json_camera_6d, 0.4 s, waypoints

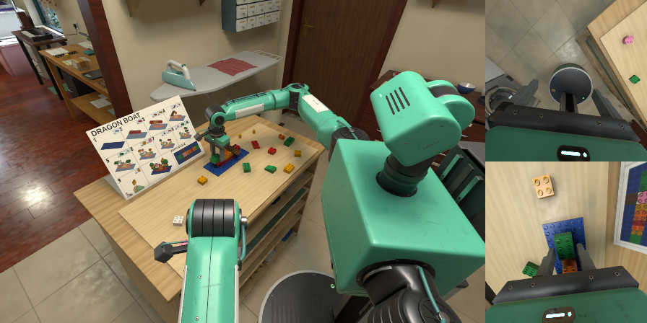R -112 -24 1139, -3 76 65, -77 -43 47, 43. L -49 253 533, -2 76 65, 0 -65 76, 110. Base. Camera 792, 3 -76 -65
{"right": {"position": [-0.112, -0.024, 1.139], "rotation": [-0.634, 0.488, -0.600, -0.773, -0.426, 0.470], "gripper": 0.043}, "left": {"position": [-0.049, 0.253, 0.533], "rotation": [-1.000, -0.016, -0.018, -0.004, -0.646, 0.763], "gripper": 0.110}, "base": [0.000, 0.000, 0.000]}

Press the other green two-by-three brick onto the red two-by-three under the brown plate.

{"right": {"position": [-0.108, -0.043, 1.121], "rotation": [-0.633, 0.488, -0.600, -0.774, -0.425, 0.470], "gripper": 0.049}, "left": {"position": [-0.049, 0.254, 0.532], "rotation": [-1.000, -0.018, -0.011, 0.003, -0.649, 0.761], "gripper": 0.110}, "base": [0.000, 0.000, 0.001]}
